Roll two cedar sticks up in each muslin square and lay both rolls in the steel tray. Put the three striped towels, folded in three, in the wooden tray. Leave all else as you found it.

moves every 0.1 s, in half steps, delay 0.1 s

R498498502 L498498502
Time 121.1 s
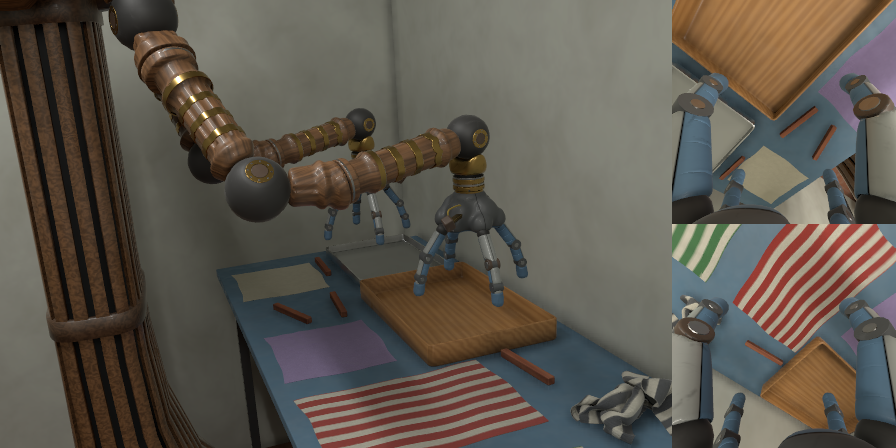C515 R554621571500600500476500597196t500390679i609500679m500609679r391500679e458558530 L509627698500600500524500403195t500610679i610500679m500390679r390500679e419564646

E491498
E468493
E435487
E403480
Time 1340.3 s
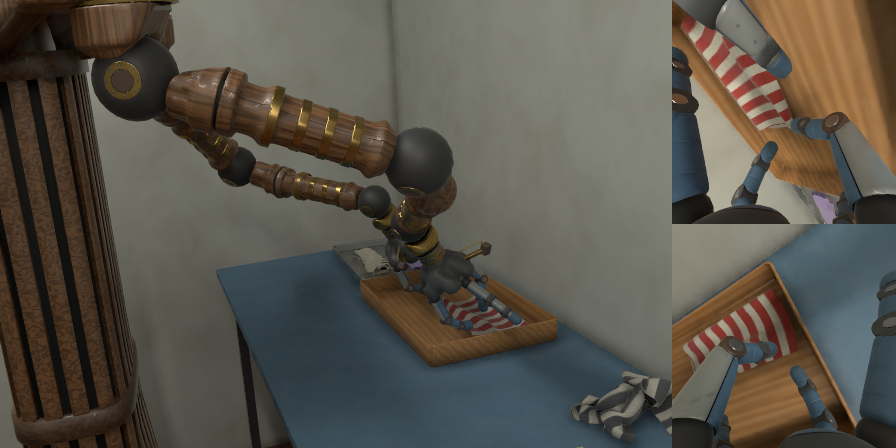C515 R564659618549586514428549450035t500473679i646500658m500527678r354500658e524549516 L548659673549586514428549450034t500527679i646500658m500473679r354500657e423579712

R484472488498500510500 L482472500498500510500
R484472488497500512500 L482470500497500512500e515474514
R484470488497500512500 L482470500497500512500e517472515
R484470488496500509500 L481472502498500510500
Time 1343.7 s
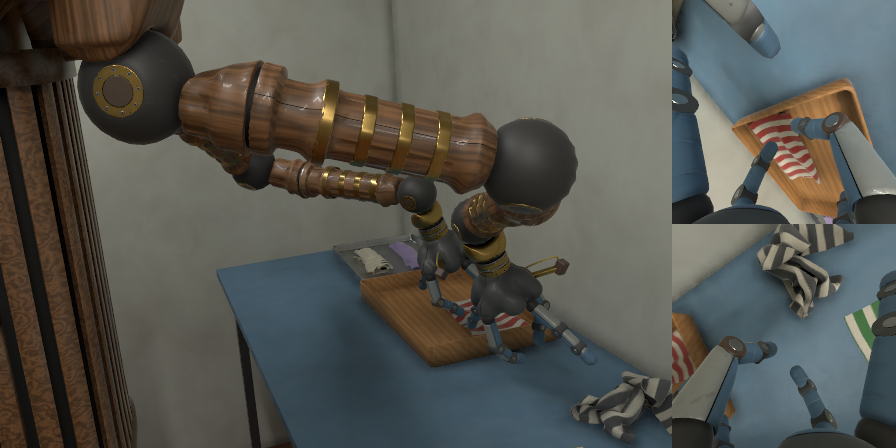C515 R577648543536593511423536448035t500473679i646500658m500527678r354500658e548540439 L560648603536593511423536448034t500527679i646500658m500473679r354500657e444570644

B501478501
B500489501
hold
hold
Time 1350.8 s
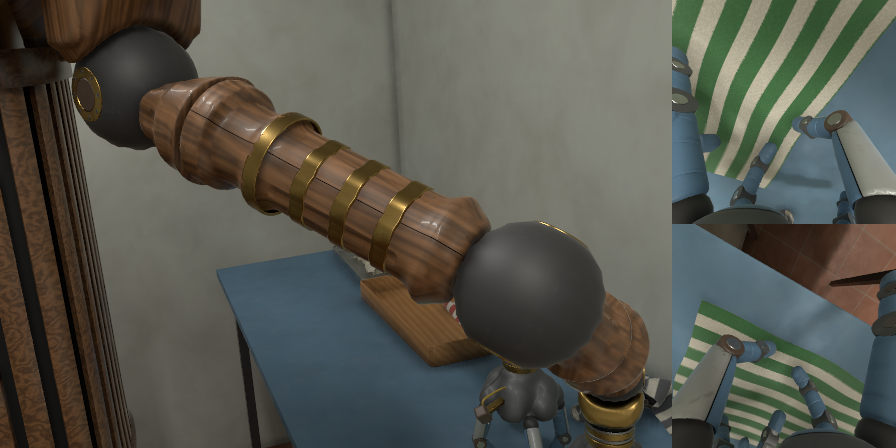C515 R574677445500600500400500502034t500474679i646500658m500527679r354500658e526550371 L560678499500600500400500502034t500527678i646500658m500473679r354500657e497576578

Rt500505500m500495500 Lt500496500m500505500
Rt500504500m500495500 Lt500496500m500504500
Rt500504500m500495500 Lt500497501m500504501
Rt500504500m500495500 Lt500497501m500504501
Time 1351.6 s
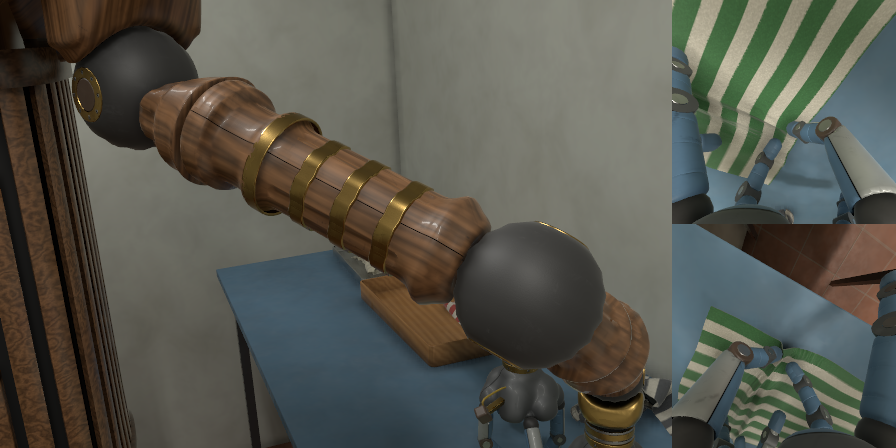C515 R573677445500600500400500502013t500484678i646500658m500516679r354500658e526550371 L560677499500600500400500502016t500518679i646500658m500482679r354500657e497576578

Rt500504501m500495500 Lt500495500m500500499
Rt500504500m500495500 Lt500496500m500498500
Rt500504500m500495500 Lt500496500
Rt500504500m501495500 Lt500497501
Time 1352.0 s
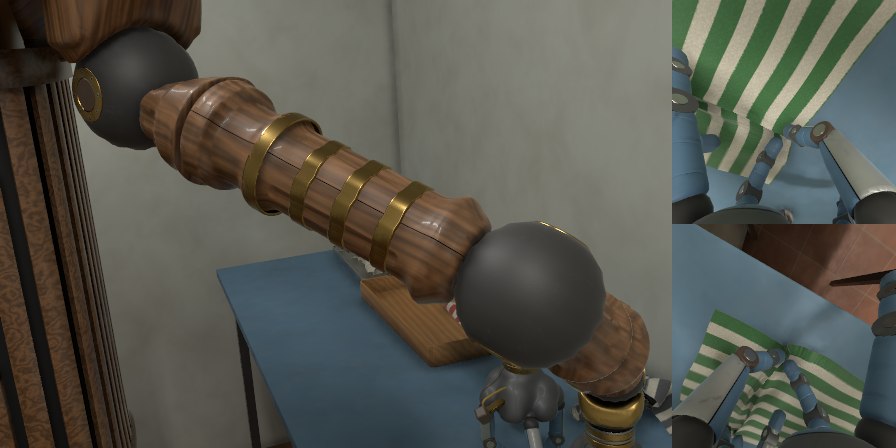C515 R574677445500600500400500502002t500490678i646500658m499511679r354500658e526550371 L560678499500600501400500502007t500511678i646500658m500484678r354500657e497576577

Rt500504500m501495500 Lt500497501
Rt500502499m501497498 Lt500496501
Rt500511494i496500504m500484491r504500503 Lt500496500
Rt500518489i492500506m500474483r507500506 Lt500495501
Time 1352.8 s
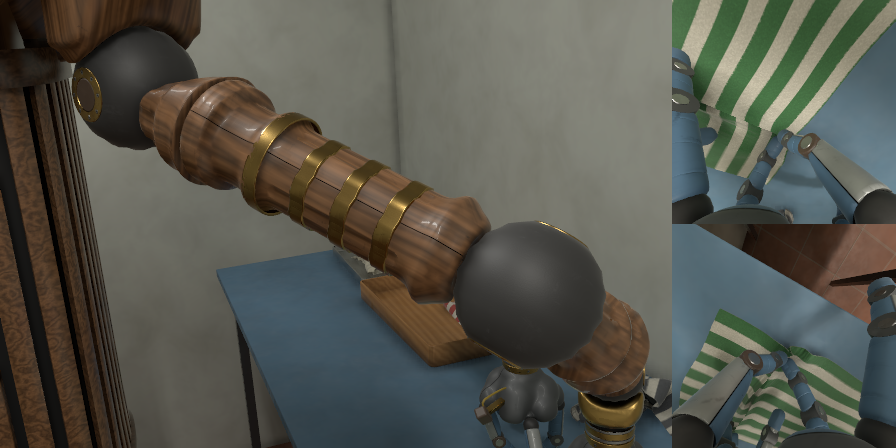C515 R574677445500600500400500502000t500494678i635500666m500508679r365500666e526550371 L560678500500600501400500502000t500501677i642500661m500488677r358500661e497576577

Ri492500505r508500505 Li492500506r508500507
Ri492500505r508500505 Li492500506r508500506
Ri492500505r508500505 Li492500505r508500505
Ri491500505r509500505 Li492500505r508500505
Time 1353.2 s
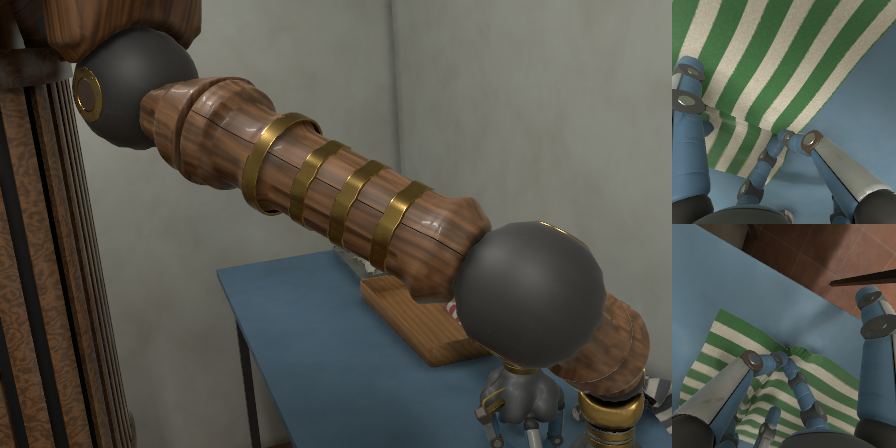C515 R574677445500600500400500502000t500494678i624500673m500508679r375500673e526550371 L560678500500600501400500502000t500501677i632500669m500488677r368500669e497576577

Rr507500504 Li492500505r506500504
Ri495500502r505500502 Li492500505r507500504
Ri496500501r504500501 Li492500505r505500503
Ri497500501 Li494500503
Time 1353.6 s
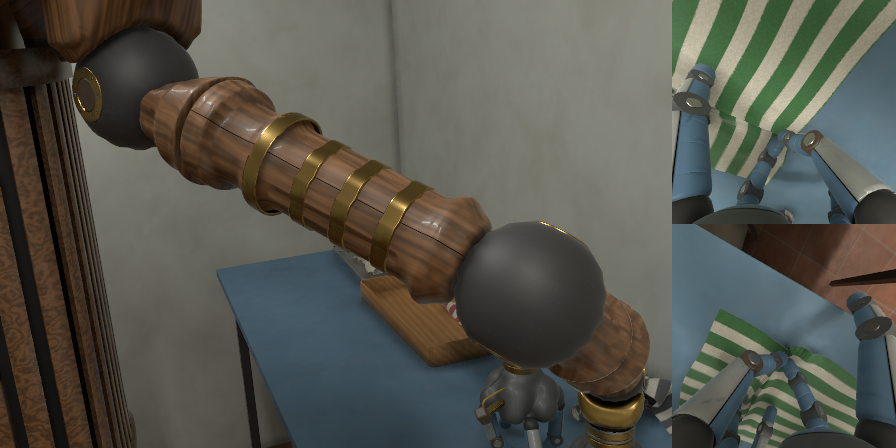C515 R574677445500600500400500502000t500494678i617500677m500508679r384500677e526550371 L560678500500600501400500502000t500501677i622500675m500488677r377500674e497576577

Li497500501r502500501
hold
Li498500501
Li497500501r502500500
hold
Lr503500501
Lr504500502
hold
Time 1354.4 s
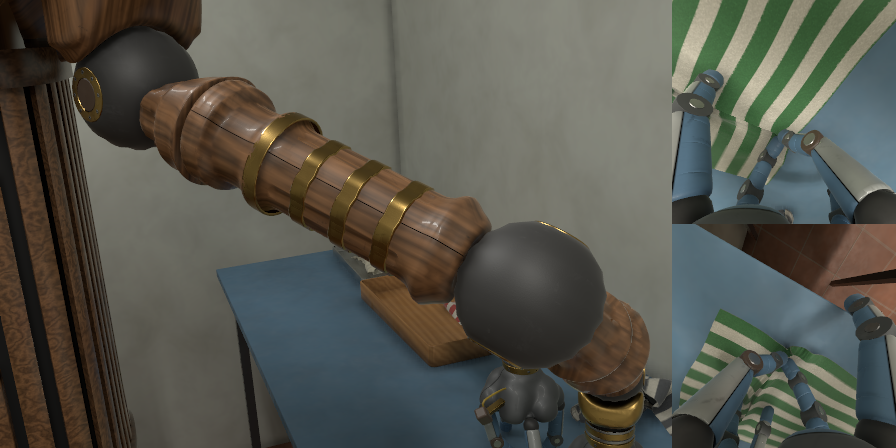C515 R574677445500600500400500502000t500494678i615500677m500508679r385500677e526550371 L560678500500600501400500502000t500501677i615500677m500488677r382500676e497576577

hold
R496496501 L498492501
R496486501 L498484501
R498480501 L498478501
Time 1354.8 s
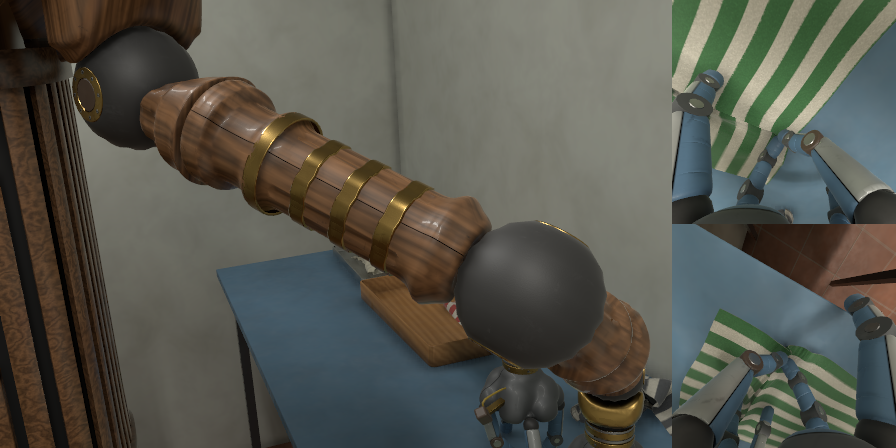C515 R573677445500600500400500502000t500495677i615500677m499508679r385500677e526549371 L560677500500600501400500502000t500501677i615500677m500488677r385500677e498576578

R498478501 L496478501
R498478501 L496478501
R498480501 L498480501
R498488501
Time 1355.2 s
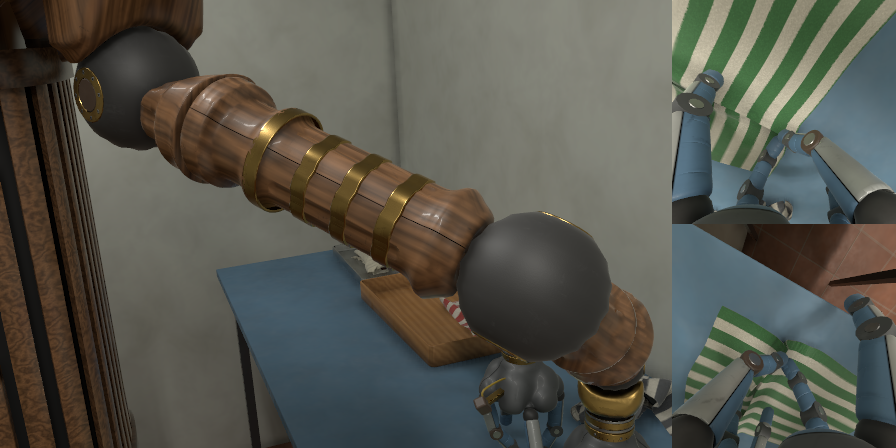C515 R573672445500600500400500502000t500495677i615500677m499508679r385500677e526546369 L560672500500600501400500502000t500501677i615500677m500488677r385500677e498575580

hold
R498498499
Rt500515490i496500502m501474482r504500502 L498498501t500485488m500525483
Rt500511492i493500503m501480486r506500503 Lt500488490i497500501m500521486r503500501
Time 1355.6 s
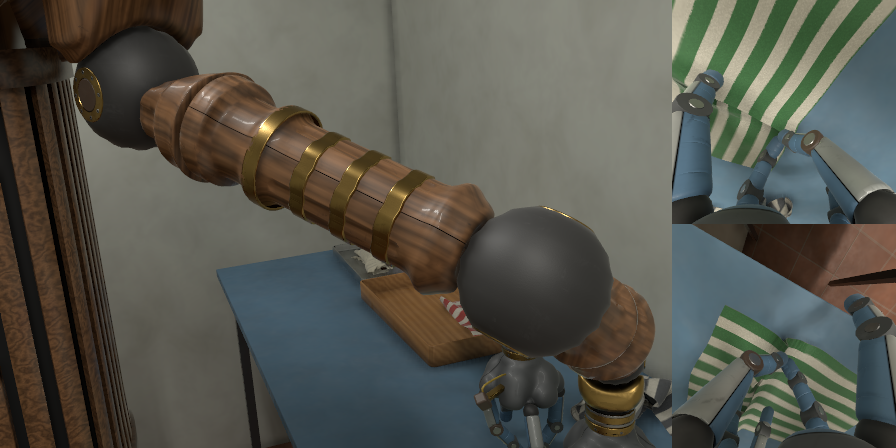C515 R573672444500600500400500502000t500495677i615500677m499508679r385500677e526546369 L560672499500600501400500502000t500501677i615500677m500488677r385500677e498575579

Rt500502495i504500499m500489491r496500499 Lt500498494i505500498m500512491r495500497
Rt500486501i517500491m500509498r483500491 Lt500513501i517500491m500495499r481500490
Rt500475504i530500482m500523503r475500485 Lt500523502i528500483m500482503r477500486
Rt500481502m500522503r481500489 Lt500517502i523500485m500480505r480500486
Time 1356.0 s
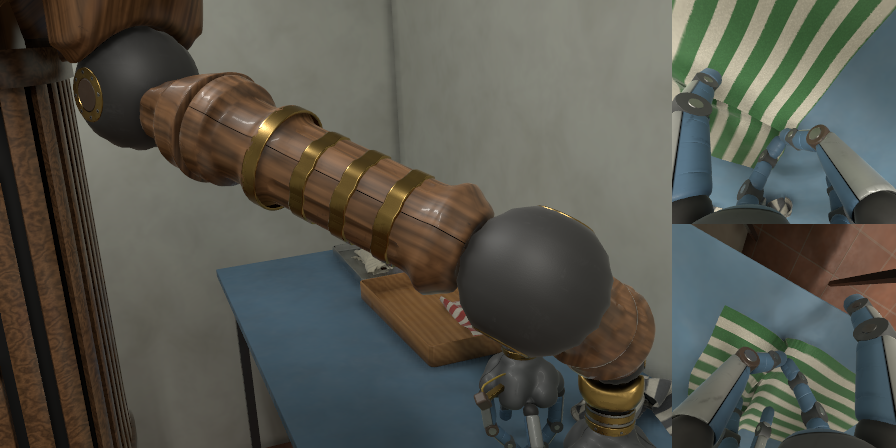C515 R573671444500600500400500502005t500486677i623500674m500510676r377500673e526546369 L560672499500600501400500502002t500510676i626500672m500488674r373500672e498575580

Ri517500487m500514502r485500490 Lt500514502i515500489m500486504r485500488
Rt500499499r489500492 Lt500506501m500495501
Rm500501500 Lr496500497
Rt500501500 Lm500501500r498500499
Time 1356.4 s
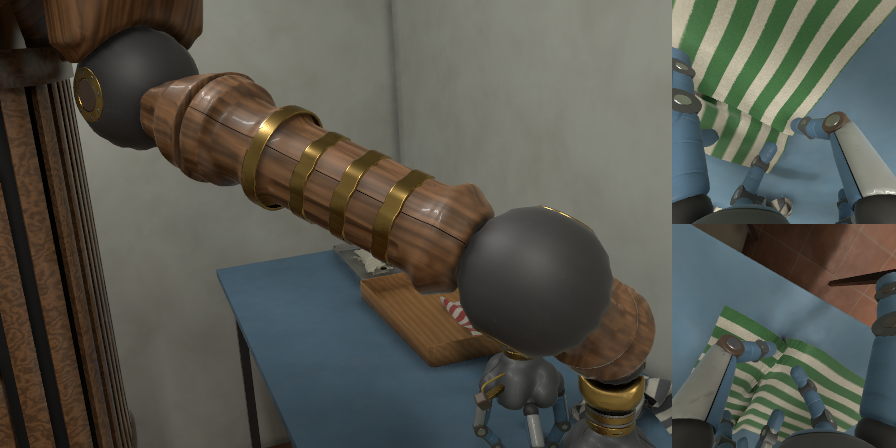C515 R573672444500600500400500502038t500471678i645500658m500529679r357500660e526546369 L560672499500600501400500502037t500528679i645500658m500471679r355500658e498575580

Rt500501500m500499500 Lt500499500
hold
hold
Rt500501500m500499500
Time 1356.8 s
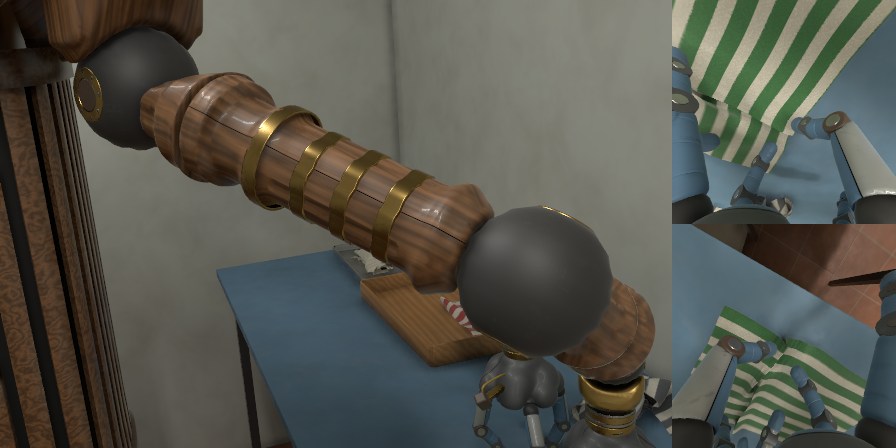C515 R573672444500600500400500502036t500472679i645500657m500528679r354500658e526546369 L560672499500600501400500502036t500527679i646500658m500472679r354500657e498575580

R498500501 L498500501t500499500m500501500
R498506501e506504510 L498506501
R499514502e505508512 L499514502
R499516502e503512511 L499518502
R499518504 L498518501
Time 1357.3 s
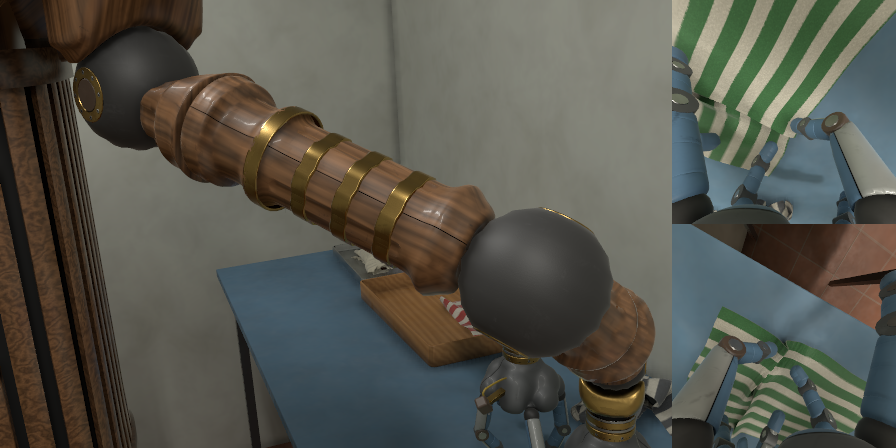C515 R574675445500600500400500502035t500473678i645500657m500527679r354500658e527547370 L560675500500600501400500502034t500527679i646500658m500473679r354500658e498576578

R501516502 L498518499
R499514502 L500516500
R498508501 L499508502
hold
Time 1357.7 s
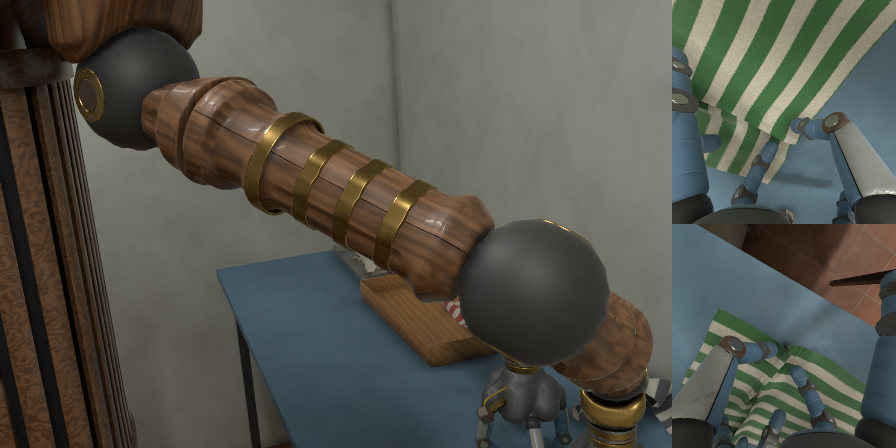C515 R574677445500600500400500502034t500473678i645500657m500527679r354500658e527549372 L560678499500600501400500502033t500526678i646500658m500474679r354500658e497577577

Rt500500501
Rm501500500 Lt500501501
Rt500501500m500498500 Lt500498501m500502501
Rt500504500m500495500 Lt500496500m500504500
Lt500495500m500505500
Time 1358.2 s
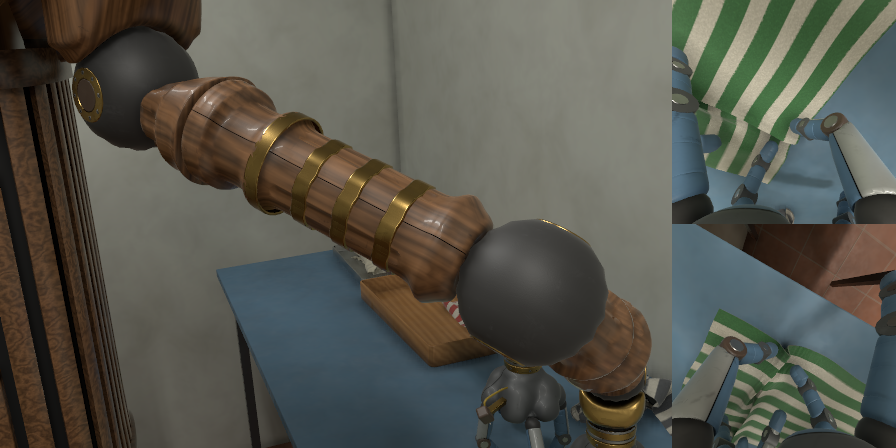C515 R574678445500600500400500502030t500476678i645500657m500525679r354500658e527549372 L560677499500600501400500502029t500524679i646500658m500476679r354500658e497577577

Rt500504500m500496500 Lt500495500m500505500
Rt500504500m500496500 Lt500496500m500504500
Rm500496501 Lt500496500m500504500
R498502499t500503501m500496501 Lt500496500m500504500
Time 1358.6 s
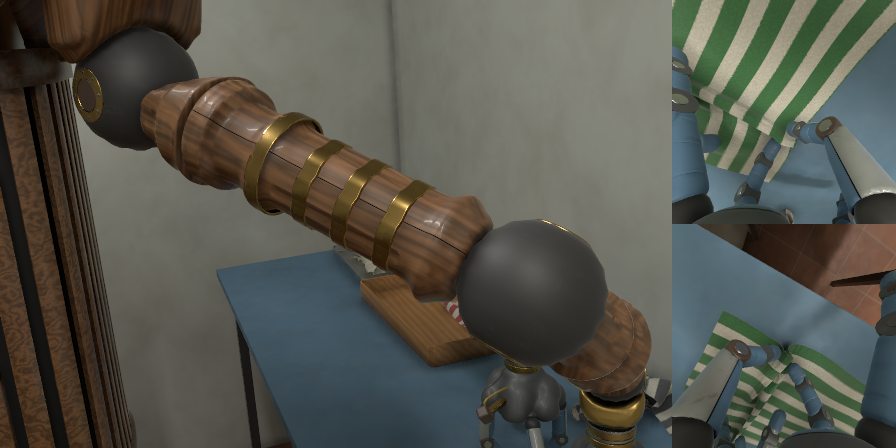C515 R574678445500600500400500502018t500481678i645500657m500519678r354500658e527549372 L560678499500600501400500502016t500517678i646500658m500481678r354500658e497577577

Rt500503501m500496501 Lt500497501m500504501
Rt500504500m500495500 Lt500497501m500504501
Rt500504500m500495500 Lt500496500m500504500
Rt500504500m500495500 Lt500496500m500505500
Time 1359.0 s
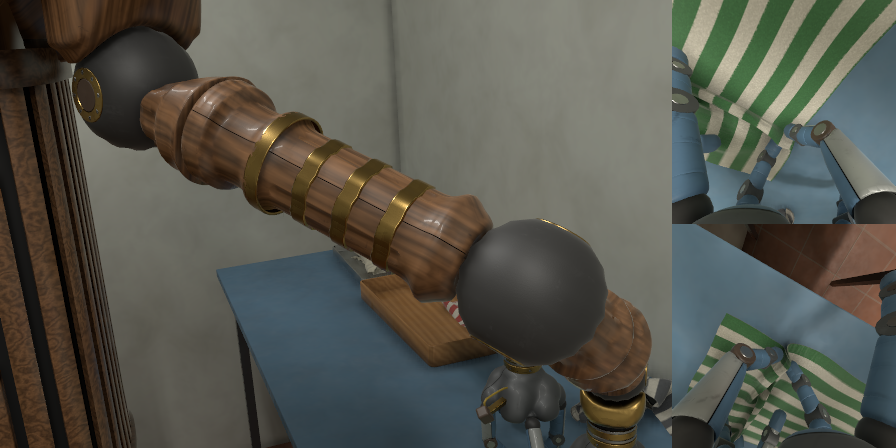C515 R574677445500600500400500502007t500486678i645500657m500513679r354500658e527549372 L560677499500600501400500502006t500512679i646500658m500487679r354500658e497577577

Rt500504500m500495500 Lt500496500m500505500
Rt500504500m500495500 Lt500496500m500505500
Rt500505500m501500500 Lt500496498m500506497
Rt500505497i499500501m500492496r501500500 Lt500487493i496500503m500518489r503500503
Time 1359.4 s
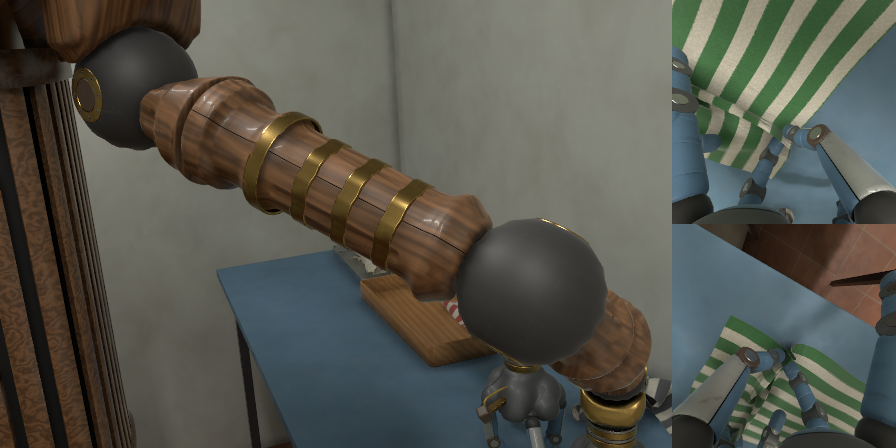C515 R574677445500600500400500502002t500489680i645500657m500510680r354500658e527549372 L560677499500600501400500502002t500511680i646500658m500489680r354500658e497577577

Rt500513492i497500503m500480488r504500504 Lt500480487i493500506m500528480r507500506
Rt500519487i494500505m500470480r508500506 Lt500478486i492500506m500531478r509500508
Rt500521486i492500506m500469478r508500506 Li492500506r508500506
Ri492500506r508500506 Li492500506r508500506
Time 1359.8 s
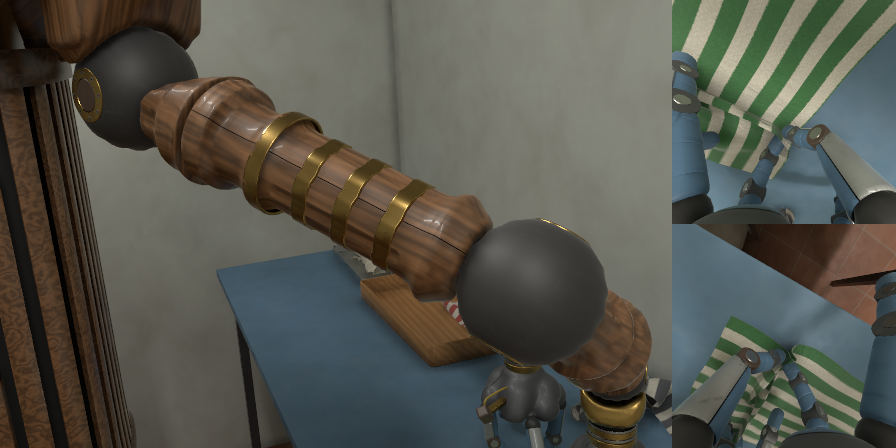C515 R574677445500600500400500502000t500490679i638500663m500509679r363500664e527549372 L560677499500600501400500502000t500510679i636500665m500490679r366500667e497577577

Ri492500506r508500505 Li492500505r507500505
Ri492500505r508500505 Li492500505
Ri492500505r508500505 Li492500505
Ri492500505r508500505 Li492500505r499500499
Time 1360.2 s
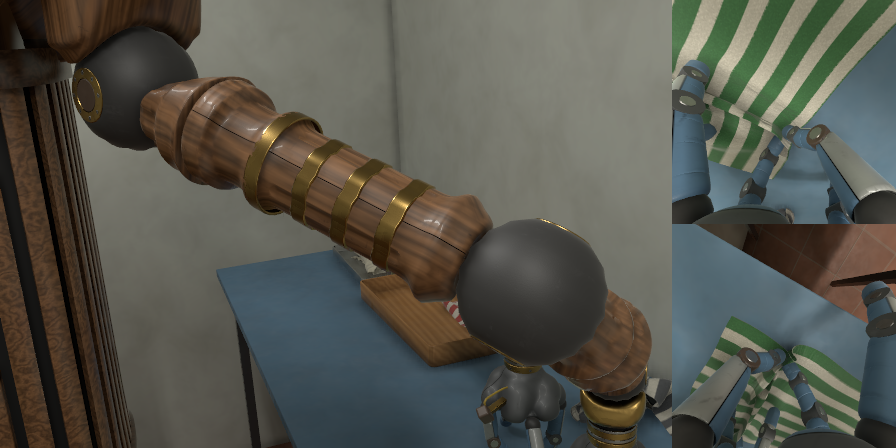C515 R574677445500600500400500502000t500490679i630500669m500509679r371500670e527549372 L560677499500600501400500502000t500510679i627500671m500490679r373500672e497577577

Ri493500504r508500505 Li491500505
Ri493500504r509500504 Li493500504
Ri493500504r508500504 Li495500502
Ri494500503 Li497500501
